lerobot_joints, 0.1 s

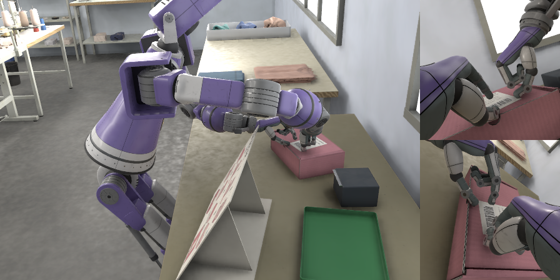R joints 116 28 -118 80 133 -35 -58, 534 -23 876, 1 3 -100, 12 99 3, 0, tips 23 61 109, 21 42 63, 6 40 64, -10 38 59. L joints 34 34 -52 121 -45 -50 90, 490 43 895, 67 -31 -67, -73 -10 -68, 6, tips 16 -35 123, 15 -66 126, 6 -44 74, -10 -40 66. Torso joints 439. Base. Camera 246 -1370 1579, -3 90 -43, 100 1 -5
{"right_j1.pos": 116.2, "right_j2.pos": 27.9, "right_j3.pos": -118.0, "right_j4.pos": 80.1, "right_j5.pos": 132.8, "right_j6.pos": -34.5, "right_j7.pos": -58.1, "right_grip.pos": 0, "right_thumb_x.pos": 23.0, "right_thumb_y.pos": 60.7, "right_thumb_z.pos": 109.3, "right_index_x.pos": 20.8, "right_index_y.pos": 42.4, "right_index_z.pos": 63.4, "right_middle_x.pos": 5.6, "right_middle_y.pos": 40.0, "right_middle_z.pos": 64.3, "right_ring_x.pos": -9.7, "right_ring_y.pos": 37.7, "right_ring_z.pos": 59.0, "left_j1.pos": 34.3, "left_j2.pos": 33.7, "left_j3.pos": -51.6, "left_j4.pos": 120.7, "left_j5.pos": -45.3, "left_j6.pos": -49.6, "left_j7.pos": 90.3, "left_grip.pos": 6, "left_thumb_x.pos": 16.4, "left_thumb_y.pos": -34.6, "left_thumb_z.pos": 122.6, "left_index_x.pos": 15.1, "left_index_y.pos": -66.4, "left_index_z.pos": 125.6, "left_middle_x.pos": 6.3, "left_middle_y.pos": -43.9, "left_middle_z.pos": 74.4, "left_ring_x.pos": -9.8, "left_ring_y.pos": -40.5, "left_ring_z.pos": 65.7, "t1.pos": 438.8, "forward.pos": 0.0, "left.pos": 0.0, "turn_left.pos": 0.0}

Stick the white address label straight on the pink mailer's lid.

{"right_j1.pos": 116.3, "right_j2.pos": 27.4, "right_j3.pos": -118.1, "right_j4.pos": 80.1, "right_j5.pos": 132.6, "right_j6.pos": -34.3, "right_j7.pos": -57.5, "right_grip.pos": 0, "right_thumb_x.pos": 24.0, "right_thumb_y.pos": 63.7, "right_thumb_z.pos": 107.3, "right_index_x.pos": 20.9, "right_index_y.pos": 41.5, "right_index_z.pos": 64.2, "right_middle_x.pos": 5.6, "right_middle_y.pos": 39.3, "right_middle_z.pos": 64.7, "right_ring_x.pos": -9.7, "right_ring_y.pos": 37.8, "right_ring_z.pos": 59.0, "left_j1.pos": 34.3, "left_j2.pos": 33.4, "left_j3.pos": -51.7, "left_j4.pos": 119.4, "left_j5.pos": -45.6, "left_j6.pos": -49.1, "left_j7.pos": 90.7, "left_grip.pos": 34, "left_thumb_x.pos": 11.4, "left_thumb_y.pos": -7.1, "left_thumb_z.pos": 125.6, "left_index_x.pos": 14.5, "left_index_y.pos": -67.1, "left_index_z.pos": 125.6, "left_middle_x.pos": 6.3, "left_middle_y.pos": -43.6, "left_middle_z.pos": 73.8, "left_ring_x.pos": -9.8, "left_ring_y.pos": -40.5, "left_ring_z.pos": 65.8, "t1.pos": 438.4, "forward.pos": 0.0, "left.pos": 0.2, "turn_left.pos": 0.0}
